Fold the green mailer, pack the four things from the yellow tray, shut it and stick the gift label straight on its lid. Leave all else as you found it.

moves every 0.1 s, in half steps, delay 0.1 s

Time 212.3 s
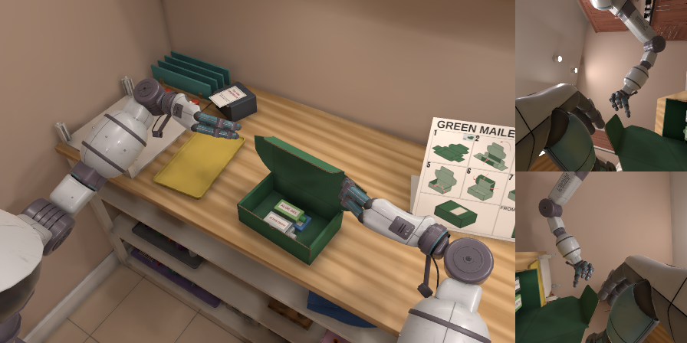C547 R555684402482535592413451502060t521518653i530598655m506598655e541719264 L478686463593536501480550584059t521482653i530402655m506402654e358713407

R522536506516508466500 L498534523538492489500
R522532506517508464500 L500534522538492489500
R522534504519508465500e489510486 L500536522537490491500
R522536504519508465500e488512483 L500536522537490491500
R522536504518508467500 L500534524538490489500
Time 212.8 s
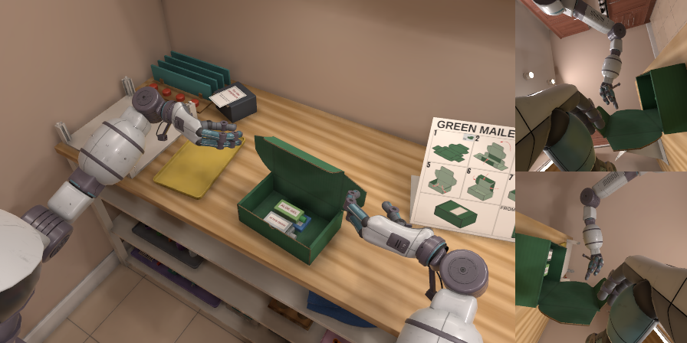C547 R562692403498522598402479503060t521518653i530598655m506598655e538722261 L478694470596523519477521595059t521482653i530402655m506402654e357716404

R522536506518508467500 L500536524536492489500
R522534506517508468500 L500534522534492490500
R515520505510506478500 L502520514522494495500
R506508501 L499510506
hold
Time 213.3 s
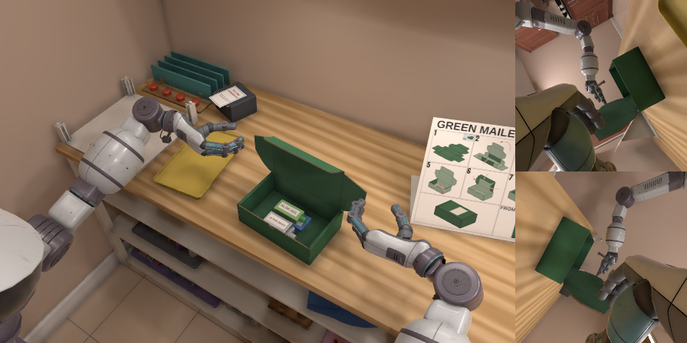C547 R567698404507510599400500507060t521518653i530598655m506598655e535725260 L479700475596511527473500596059t521482653i530402655m506402654e357720400

L498500499500500500500
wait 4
R500500500 L500500500
R502500501
hold
hold
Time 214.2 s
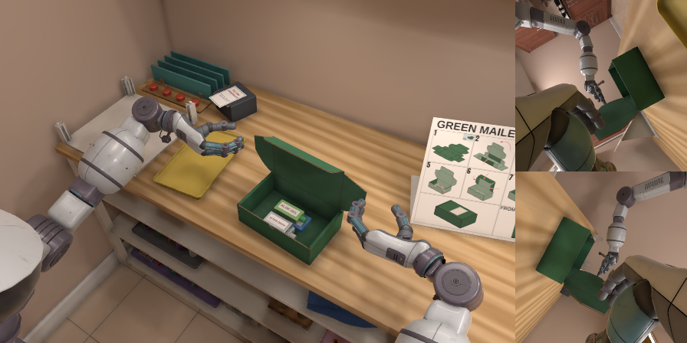C547 R567698404507510599400500507060t521518653i530598655m506598655e535725260 L478700474596511527472500596059t521482653i530402655m506402654e357720400

hold
R482502520t500501500i500499500m500499500 L524500487i500501500
R465502541t500502500i500498500m500498500 L551500473t500499500i500502500m500502500
R454502555500498500500 L566502465500502500500e530508497
R456500554t500502500i500498500 L565502467t500498500i500502500
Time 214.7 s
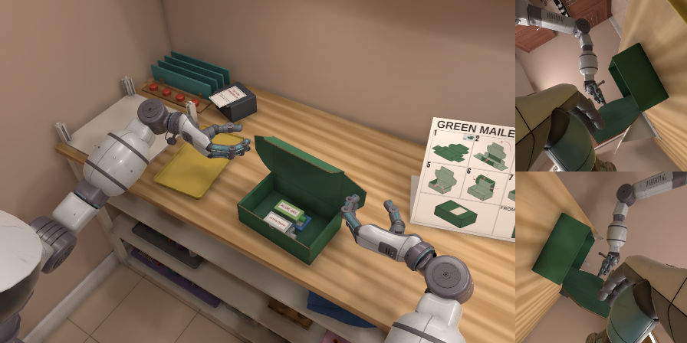C547 R560699413506510599400500506057t521520653i530596655m506597655e534726265 L488700469596511527473500596057t521481653i530404655m506404654e361721400

R455500552t500502500i500498500m500499500 L562500468t501497500i500502500
R456500546500502500500t500507499i500495499m500498499 L559500469t501493499i500505499m500502499
R467500528500516500500t500502500i500498500m500497500 L542500472500488500500t500498500i500502500m500502500
R477500511501530498500t500503500i500497500m500498500 L525500476500476500500t500496500i500504500m500502500
R479502499501538498500t501509499i500493499m500496500e474526457 L509500477500466500500t500501500i500501500m500500501
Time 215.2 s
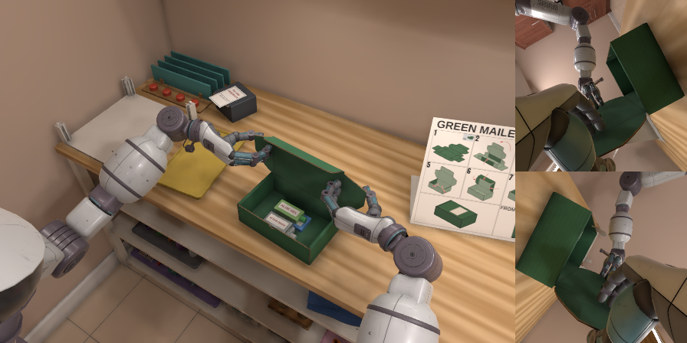C547 R553699421516511598401500516050t521523653i530593655m506594654e529729268 L499701463593511534466500594049t522476653i530408655m506406654e365725396

R479498497500538500500t502519497i500488498m500494499e473524458 L502498481501462498500t500498500i500502500m500503500
R481498498500538500500t502522495i500488497m500493498 L501502483500460500500t500496500i500503500m500501500
R481500502502534501500t501520496i500489498m500492499 L506502483500462500500t500485498i500508499m500503499
R483500503503524499500t500516497i500492499m500494499 L506500483501472498500t501476495i500513497m500505498
R488500503t500509499m500495500 L507500486501484498500t501478496m500505499
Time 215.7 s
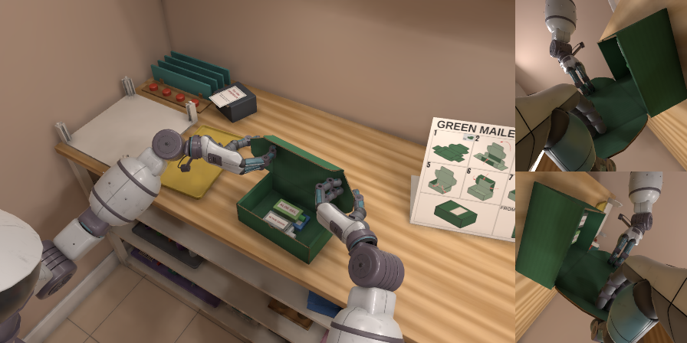C547 R550699420544510589410500544015t523545649i530575652m506584653e522735262 L499700460579511561439500579035t522469652i530417653m506409653e359732386

R492500503500506500500t500506499i500496500m500497500 L505500489500492500500t501484496i500507498m500504499
R492502503500506500500t500504499i500498500 L506500492500496500500t500492498
R489502504500506500500 L506502492500496500500t500489498i500507499m500506500
R488502506500504500500t501510497i500495499m500494499 L506502492500494500500t500493499i500504500
R488500506500506500500t501511497 L507502490500494500500t500493499i500503500
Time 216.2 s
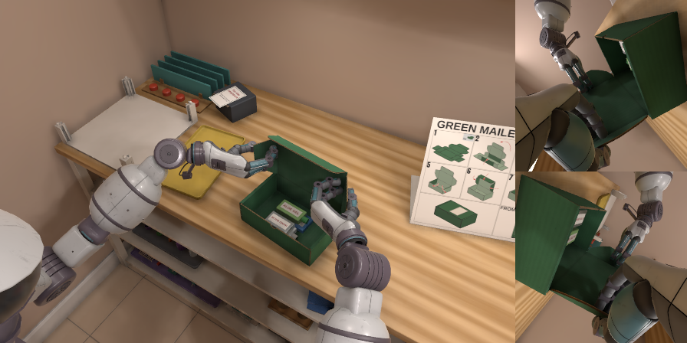C547 R548699421548510587412500548009t523546650i530571651m506580652e519736263 L500700459575510565435500576011t523454649i530428651m506417653e359733384

R489500504500508500500t501512497i500494499m500494500 L507502490500492500500t500494499i500502500m500502500
R488502503500510500500t501512497i500495499m500496500 L507502490500490500500t501490498i500506499m500505499
R487502505500510500500t501513496i500494498m500496500 L505502489500490500500t501492498i500504499
R487502505499508502500t501513496i500493498m500496499 L505502489500492500500t501491498i500504500m500504500
R489502504499508502500t501513496m500497500 L505502489500492500500t501491497i500505499m500503500
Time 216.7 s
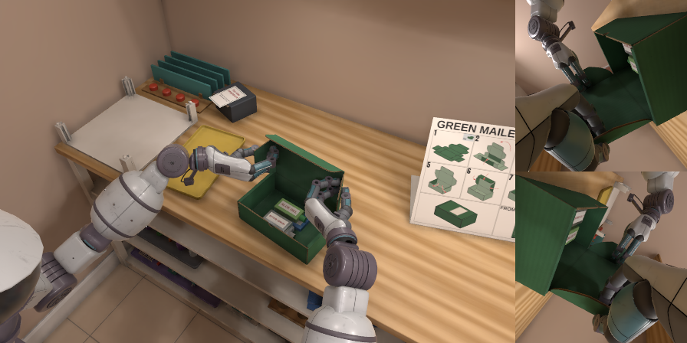C547 R546699421554510584416500554001t523549650i530568652m506572652e513740266 L501700457570510570429500571004t523451650i530431651m506423652e360735381

R490502502t501513496i500492498m500497500 L504502491t501489497i500507499m500504500
R490502502500504500500t501514495i499491497 L504502491500496500500t501489497i500508498m500504500
Rt501515495i499490497m500497500 Lt501488496m500504499
Rt501516494 L502502496t501487496i500509497m500504500
R497500501i500490496 Lt501486495i499510496
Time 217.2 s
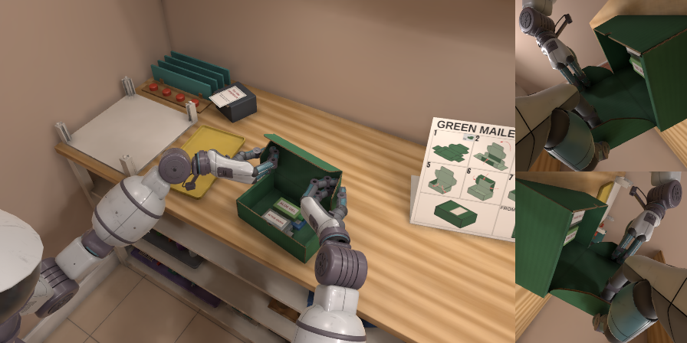C547 R545699422557510582418500557000t522549651i529567653m506569653e509741267 L502700455568510573427500568000t523450650i530432653m506429652e361737379

Rt502517494i500489496m500497499 Li499511496m500502500
Lt501486495i499512496m500502499
Li500512496
Lt501485495
Li500512495
Lt501484494m500502500
Li500513495
L500502500499502502500
R500504500498492499500 L500504500499508502500
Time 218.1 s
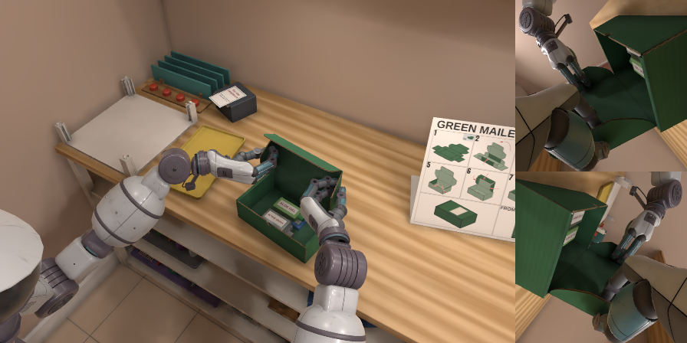C547 R544699422557510582418500557000t522549651i529567653m506569653e509741267 L502700455568510573427500568000t522450651i530432653m506431652e361737379

R499506497498484499500 L499506502499516502500
R496508494498476499500 L495508497499526502500
R492512489500470500500 L489510490499532502500
R487516481499466502500 L484514481499534502500
R483520476499466502500 L481518475499532502500
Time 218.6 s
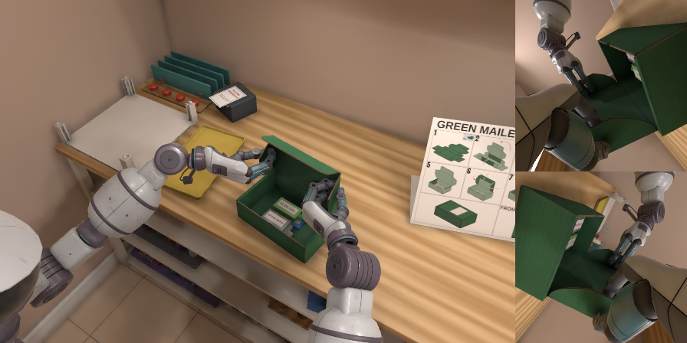C547 R543700420542510590409501542000t522549651i529567653m506568652e523734259 L500701453580511559441500580000t522450651i530432654m506431652e356732385

R478524472497472501500 L478522472500528500500
R474528470498478499500 L475526468500522500500
R473534469498486499500 L479530465499514502500e472504489
R472538471 L481534465499508502500t504482494i499514494m500500501
R472548475t508518494m500499500 L482544467
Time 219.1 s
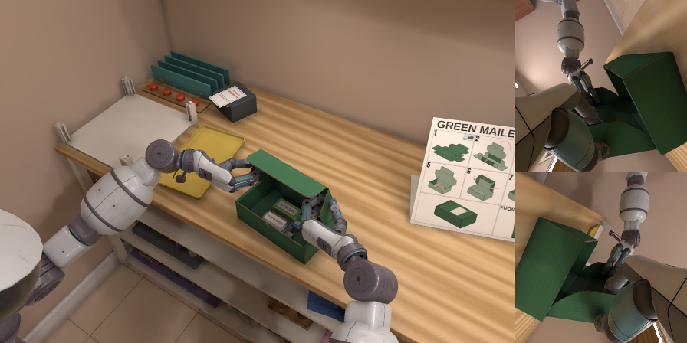C547 R537704412525509596403501525000t516548651i529566653m506568652e524733251 L494706446589510545455500589000t519451651i530432654m506431652e350732383

R476550480t508518494m500498499 L484550473t507481493i500511495m500502498
R483540490 L491540482
Rt508520493i500492497
Rt509520493
R495514502497498501500t510520493i500493497
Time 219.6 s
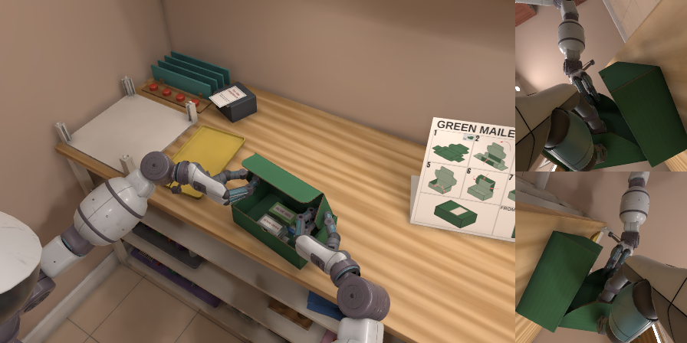C547 R534710408525509596403500525000t514546651i529565653m506567652e521735247 L491711442589510544455500590000t516453652i530433653m506432651e347734379

hold
hold
R497506505 L505506498
R500500509 L508500502m500501500
R501496512t509520493 L510494507
R503492512i500491496 L510490507
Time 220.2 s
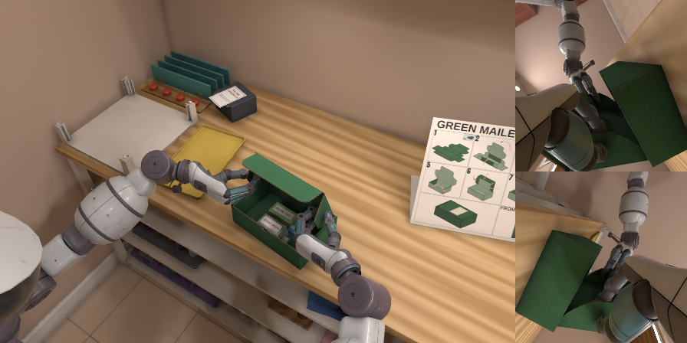C547 R534709409525510596403500525000t516547651i530566653m506568652e522735248 L492710443589510544456500590000t518452651i531432654m506432652e347734380

R498494514t507518494 L512492503
R492498516 L510498498
R485500517 L509500495
R483502516 L510502494t505481494i498513495
hold
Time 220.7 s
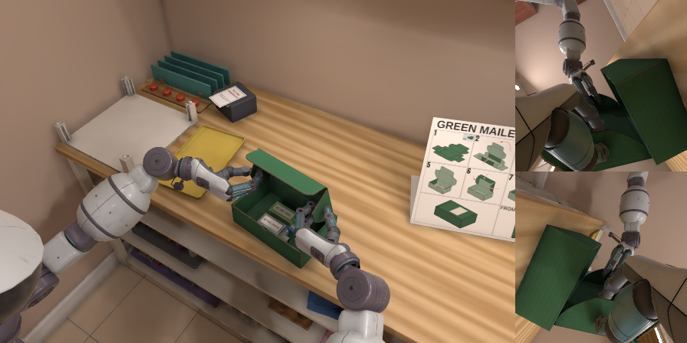C547 R534708412525510596403500525001t517546652i530567653m506567652e523735251 L494709443589511545455500589002t519453652i530431654m506432652e349733381

hold
hold
R488510506t504521493 L506508492t504479492m501500500
R486514507 L503516490
R481520502t507521493i499490496 L500522487
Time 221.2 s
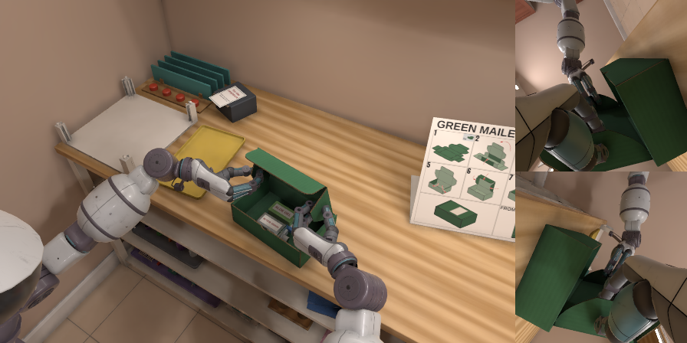C547 R533708412526510596403500526001t516545652i530567653m506567652e522735250 L493710443589510545455500589002t517454652i529431654m507432652e348734380

R480524499 L496528485
R479530497e483510494 L495532482
R480534495 L495536482
R481534498 L497538483
R483534499 L501538485
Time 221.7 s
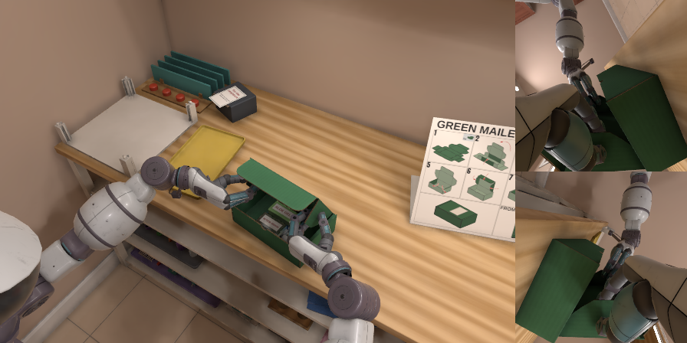C547 R530714409526509596404500526002t514545652i530567653m506567652e517738247 L491716440589509545455500589002t514453651i529430654m507432652e346736375

R488526503 L503528488t509480494i501515494m499500500
hold
Lt510481494m500502499
hold
L509510495
L504510500
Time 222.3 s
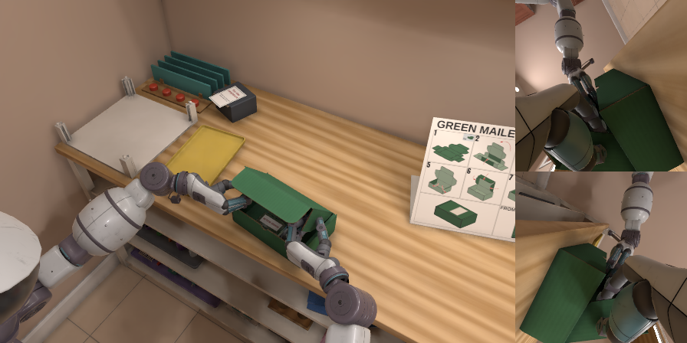C547 R529716408526509596404501526002t513545652i530567653m506567652e516738245 L490718439589509545455500589001t515453651i531430654m507433652e345737374

L498508504
R497506505 L497508507
R502504501 L496506509
L497504505
R501504503
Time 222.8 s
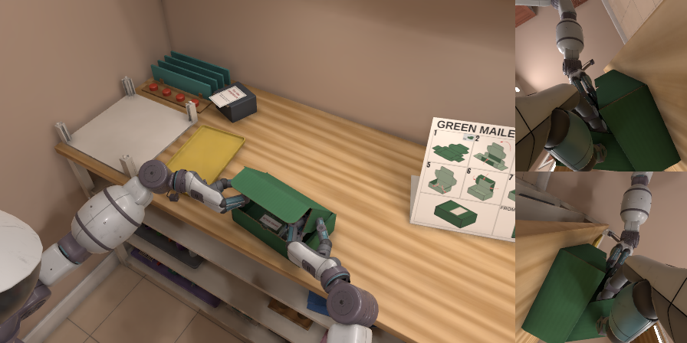C547 R530716408525509596403500525000t514547652i530567653m506567652e517738245 L488718441589510544456500590000t516452651i531431654m507432652e344736375

hold
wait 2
Rt508517494i500491496 Lt507487496i498511495
Rt508514496i500493497 Lt502496499i499504499m500501500
Rt508512497i500494498m501500500 Lt500501500i501500500m500499500
Rt507510497i499495498 Li501499500
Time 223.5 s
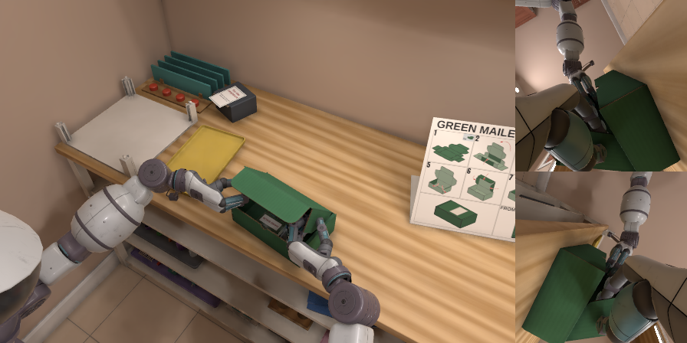C547 R530716408525510596403500525001t515547652i530568653m506568652e517738245 L489718441589510544456500590003t515454651i531430654m507431652e344736375

Rt507509498i499495498 Lm500499500
Rt506508498i499496498 Lt501500500i500499500m500498500
Rm499500500 Lt501502500i500497500m500496500
Rt506507498i500497499 Lt503506501i500493500m500494501
Lt505507501i499493500m500494502
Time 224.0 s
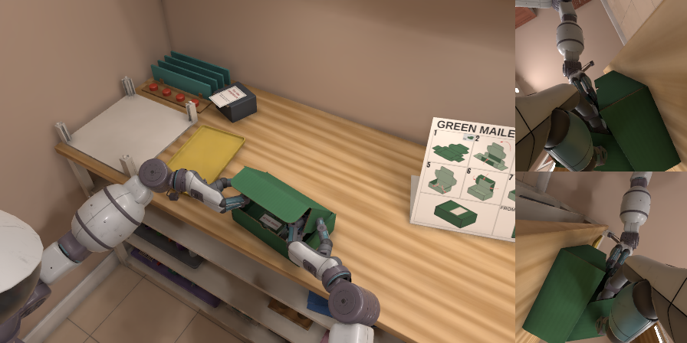C547 R530716408525510596403500525001t515546652i529568653m506568652e517738246 L489718441589511544456500590010t516458652i531426654m507427652e345736375

Rt505507499 Lt506507501i499496500
Rt504506499 L497502496t506505501m499497501
L484498481t505503501
Rt503507499i500496499 L469494463
Rm500499500 L458492449t502498500e443498471
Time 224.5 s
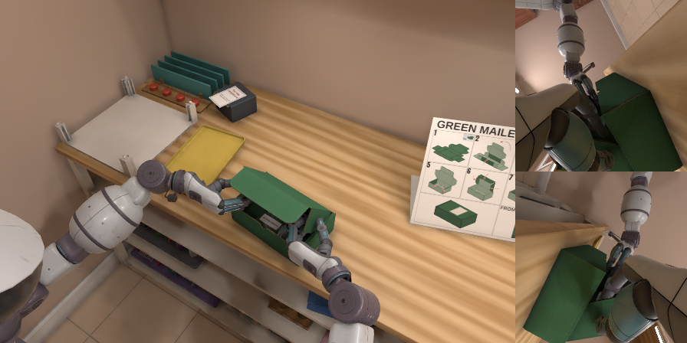C547 R530716408524510596403500525001t516546652i530568653m506569652e517737246 L486718437589511544456500590025t524467654i530422654m506422654e341736373

L452492448
Rt502507498i500494498m501497499 L443494462t500496499
L434494484t499496499
L423490517t498497500
L425484537498500499500t497500500i500498500m500498500
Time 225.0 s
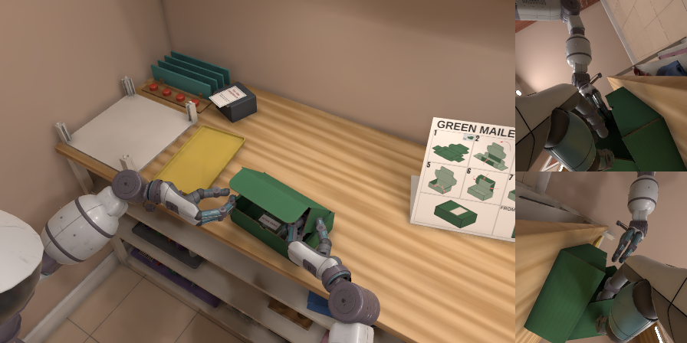C547 R530716408524510596403500524001t516547652i530568654m506568653e517738246 L470716430589511544456500590020t523463653i530422654m506422654e326734366

L450478531488492503500
Rt501508498 L482474514476482504500t499502500i500497500m500498500
L502470501471478506500t500502500m500498500
L508468497469478505500t500502500i500498500m500498500
L509466495469476505500t500503500i500498500m500497500
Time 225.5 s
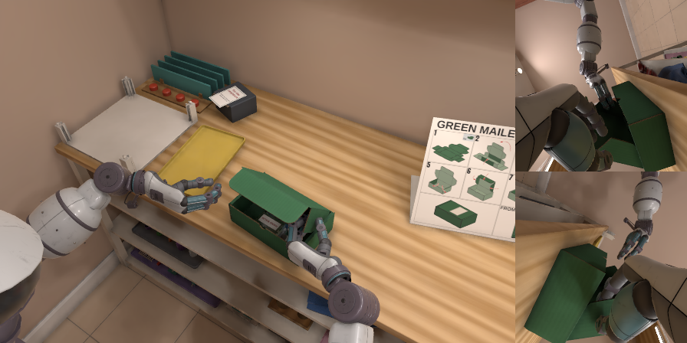C547 R530716408524510596403500524000t515547652i530568654m506568653e517738246 L464709434582524552444514582026t521465653i530419654m505419654e319729368

L509468495469476505500t500502500
L507468495471478506500t500503500i500497500m500497500
L507468495469478505500
L509468495469478505500t500503500i500497500m500497500
L509466495469478505500
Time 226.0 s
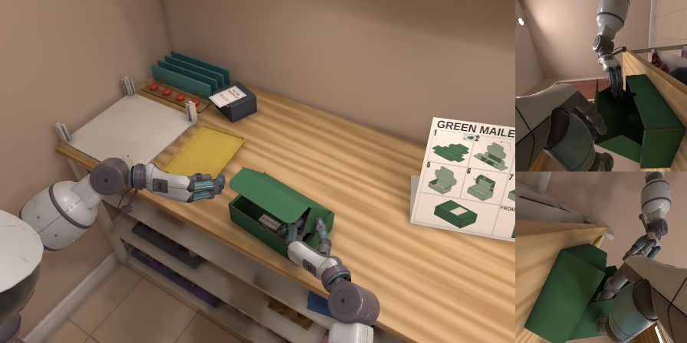C547 R530716408524510596403500525000t515547652i530567654m506568653e517738246 L465702433569543558428531562034t521469653i530415654m505415654e317725374

L511468496469476505500t500503500i500497500m500497500
L508468497469476505500t500502500m500499500
L510468498469476505500t500503500i500497500m500497500
L509468500468478507500m500498500
L510468498468478507500t500504500i500497500m500496500
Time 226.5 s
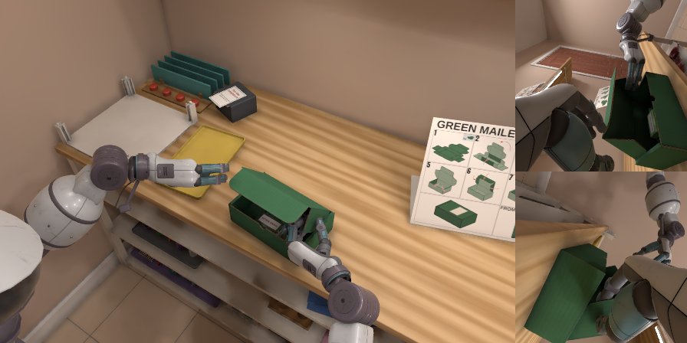C547 R530716408524510596403500525000t515547652i530568654m506568653e517738246 L467694433553564555415541533042t521473653i530411654m505411654e330730377

L509468500469476505500t500502500i500498500m500499500
R500502500 L512470497469476505500t500504500i500497500m500497500e578514522
L520474494468476507500t500502500m500499500
L535478492470478508500t500503500i500497500m500497500
L548484492470478508500i500499500
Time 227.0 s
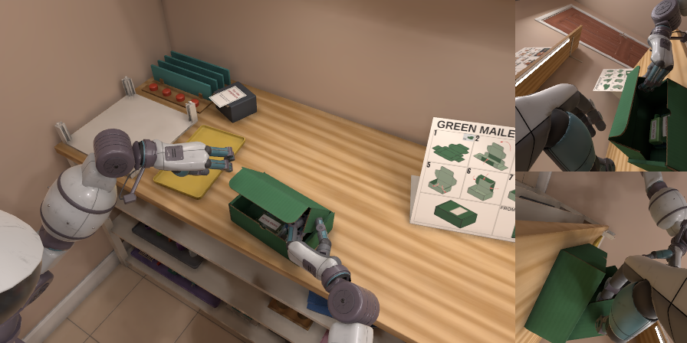C547 R530716408525510596403500525000t515547652i530567654m506568653e517738246 L471688431540580546409542507049t521477653i530407654m505408654e350732383

L561488489469476505500t501503500i500497500m500497500
L569490486469476505500t501502500i500499500e619498519
L572492484470478508500t500503500i500497500m500497500e621494516
Ri500496499m500497499 L571492485470478508500t500502500m500499500
L571492485471476506500t500503500i500497500m500498500
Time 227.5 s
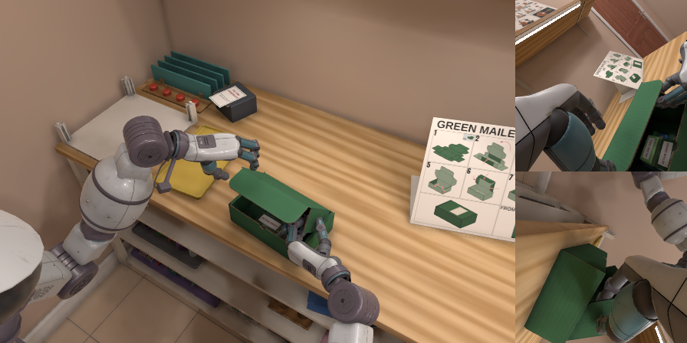C547 R530716408525510596403500525000t515547652i530568654m506568653e517738246 L487686427527592529409534477056t521480653i530404654m505404654e379731389

L571492485469476505500t500501500
L571494485469478505500t500502500i500498500m501497500e595474510
L566494487472480507500t500502500e568464526
L542496491482486505500m500499500e533470524
Ri500494498m500496498 Le507486512
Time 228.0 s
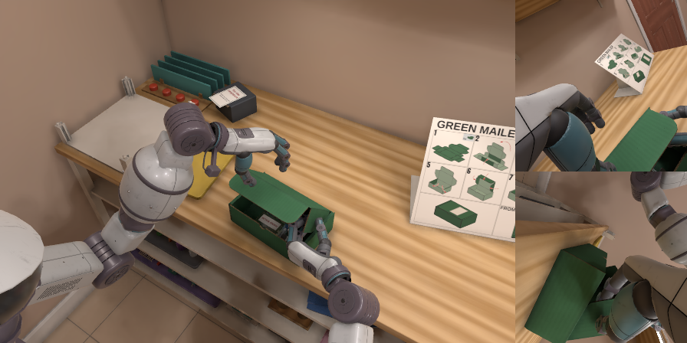C547 R530716408524510596403500525000t515547652i530568654m506568653e517737246 L504685423518598509414520453062t521483653i530401654m506401654e399724393

L500502500
hold
hold
hold
L501500503
L500500504
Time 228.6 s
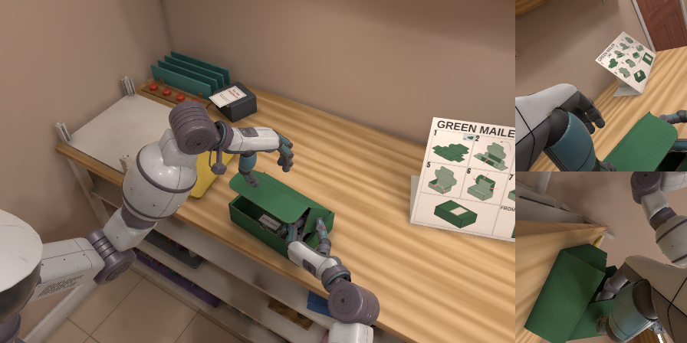C547 R530716408524510596403500525000t515547652i530567654m506568653e517737246 L503685423518598509414521454062t521483653i530401654m506401654e399723393

hold
hold
hold
Rt502515495i499491496m500494497 L498520504499498502500
Rt503525491i499485494m500491496 L495538506498496504500
Rt503526489i499484493 L495544506497496505500
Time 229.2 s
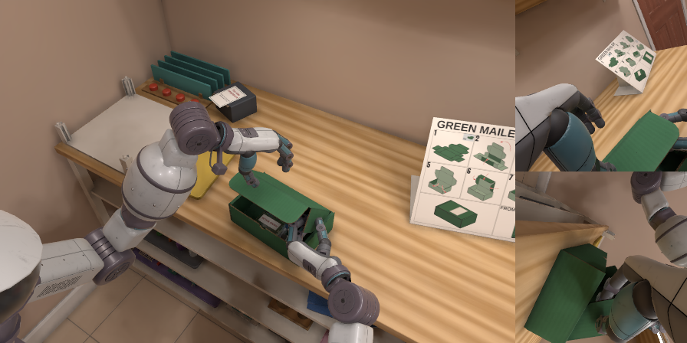C547 R530716408524511596403500525000t515548652i530567654m506567653e517737246 L503689424517598509414519452062t521483653i530401654m506401654e397725392

Rt503519493i499488495m501493497 L497532505
Rt501506498i500496499m501498499 L499518502
Rt500499500i500501500m500501500
Rt500499500 L500502500
Rt500499500i500501500m500501500
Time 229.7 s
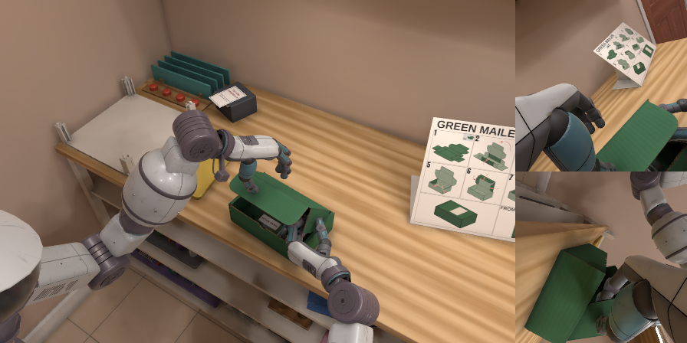C547 R530716408524511596403500525002t515546652i530569654m506569653e517737246 L502693424516598509414518452062t521483653i530401654m506401654e395726391

Rt500499500
Rt500497500i500503500m500503500
Rt502492500i500508499m500507500
Rt505492501i500508500m500508501
Rt505495501
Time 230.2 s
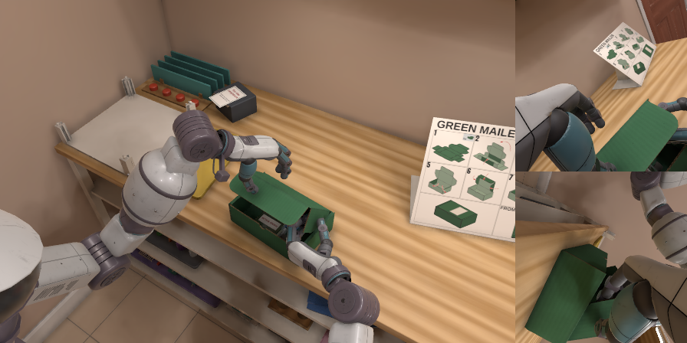C547 R530716408524511596403501524016t517539653i530576654m506575653e517737246 L502693424516598508414518452062t521483653i530401654m506401654e395726391

R497500496
R483496481t502500500
R465492461
R452490448m500501500
R452492442
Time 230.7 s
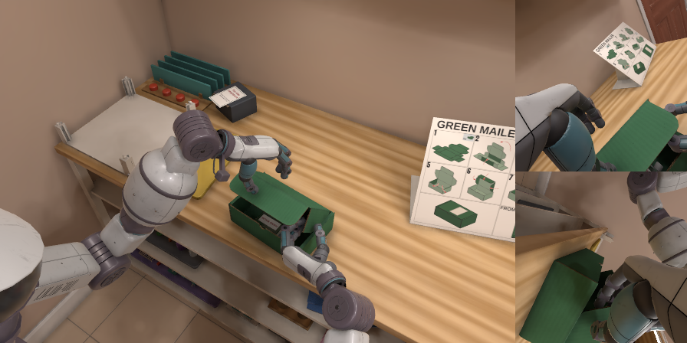C547 R524715402525511596403501525020t521538653i530577654m506578654e516738239 L502693425516598508414518452062t521483653i530401654m506401654e395726391

R474492434
R506492427i500501500
R537490427499500502500
R554488437493502505500t500498500i500503500m500502500
R553486468482506509500t500497500i500503500m500503500
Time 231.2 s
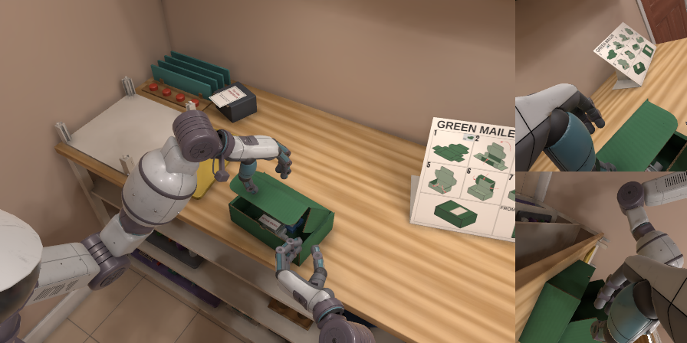C547 R526713384525513596403500525021t521537653i530579654m506579654e516733221 L502693424516598508414518452062t521483653i530401654m506401654e395726391

R544486501473508516500
R538486518466510519500t501496500i500504500m500504500e564468537 Lt500500501
R536488522465512519500t501498500i500502500m500502500
R535488519465512519500t500495500i500505500m500505500
R537486520465512519500t500498500i500502500m500502500
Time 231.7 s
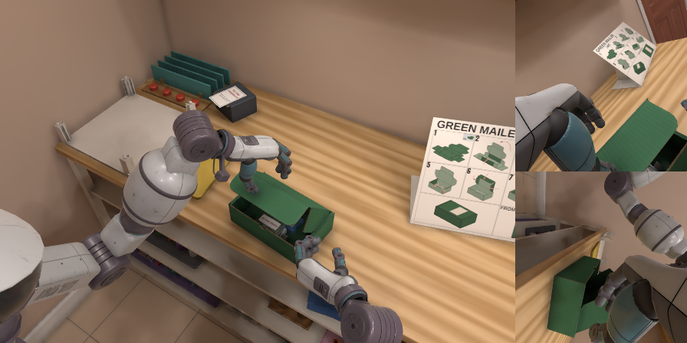C547 R536711386529542586406493534031t521532653i530584654m506584654e532725229 L502693425515598508414518451062t522483654i530401654m506401654e395726391

R536488522465512519500t500495500i500504500m500504500
R536488522465512519500t500498500i500502500m500502500
R536488522464512520500t500495500i500505500m500505500 Lt500500499
R535488524464512520500t500498500i500502500m500502500
R532492535465512519500t500495500i500504500m500504500
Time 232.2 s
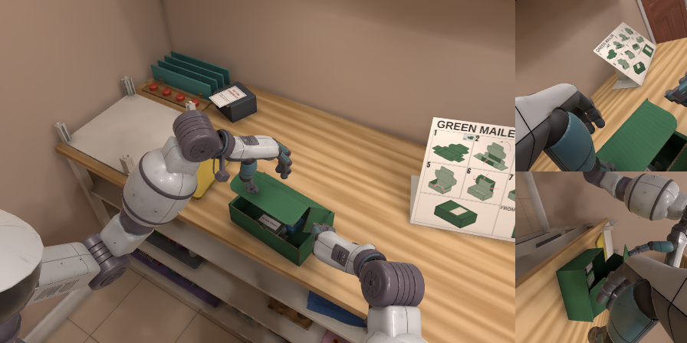C547 R546709392526574563413490547042t521527653i530589654m506590654e544716245 L502693424515598509414518452062t521483653i530401654m506401654e395726391

R530496548466512519500t500498500i500501500m500501500
R527498564466512519500t500495500i500504500m500505500
R523500577465512519500t500498500i500502500m500502500
R520502587465512517500t500496500i500505500m500504500
R519502589467512518500t500498500i500502500m500501500
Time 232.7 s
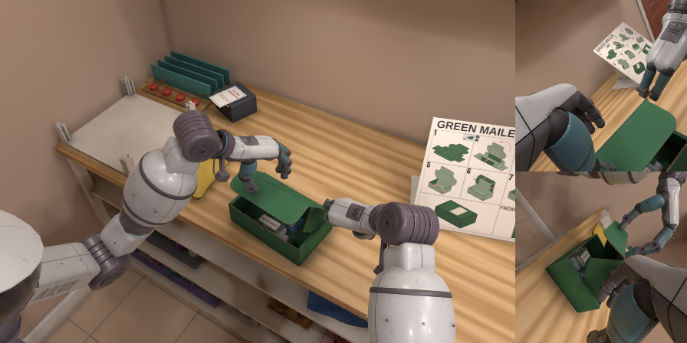C547 R551710407518591538419492557051t521522653i530594654m506594654e550707274 L502693424515598509414518452062t521483653i530401654m506401654e395726391

R520504587467512518500t500495500i500504500m500504500
R519504586467512518500t500498500i499501500m500502500
R510506585468512516500t500496500i499504500m500504500
R497512585471510515500t500499500i500501500m500501500 Lt500501500
R467520579480506510500t500496500i500504500m500504500
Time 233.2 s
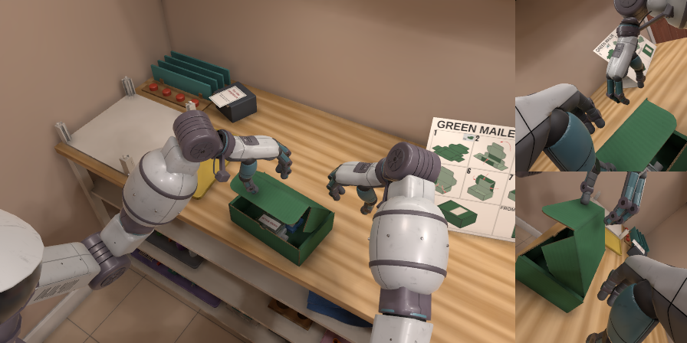C547 R554712427504600509425497566060t521518653i530598654m506598654e547693306 L502693424515598509414518452062t521483653i530401654m506401654e395726391

R438528574489504504500t501499500i500501500m500501500
R420534570495504502500t501496500i500504500m500504500
R414536568497502501500t500499500i500501500m500501500
R415546561497502501500t500496500i500504500m500504500
R423554550497502501500t500493500i500507500m500507500
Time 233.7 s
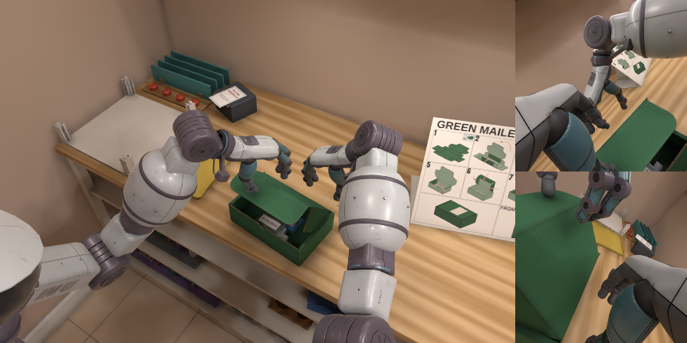C547 R535720445501600501427500568067t521514653i530602654m506602654e536692323 L502693424515598509414518452062t521484653i530401654m506401654e395726391

R441552525t500490500i500510500m500510500
R461544503t500491500i500509500m500509500
R483526494m500505500
hold
R500502500 Lt500500501
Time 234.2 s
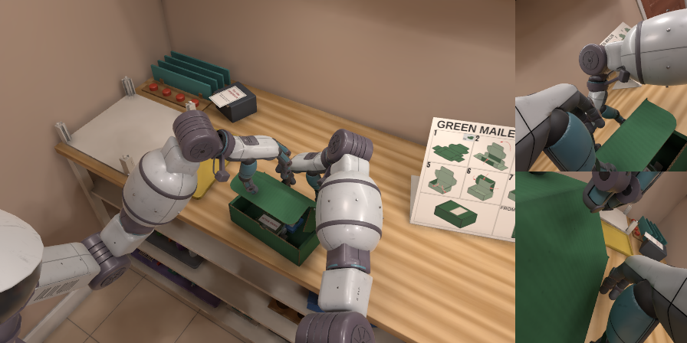C547 R526729448500600500427500569089t521503653i530613654m506613654e531696324 L502693424516598509414518452062t521484653i530401654m506401654e395726391

hold
hold
Lt499500500
hold
L496512498
L492528494
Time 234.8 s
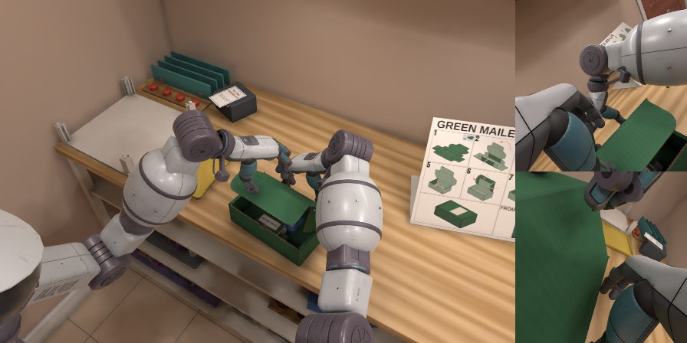C547 R526729448500600500427500569090t521503653i530613654m506613654e531696324 L502693424516598508414518452062t521483654i530401654m506401654e395727391

L490544493499502502500
L495546497
L502548505497502505500t500500499
R500500500 L511546514496500509500
L516544519495500511500
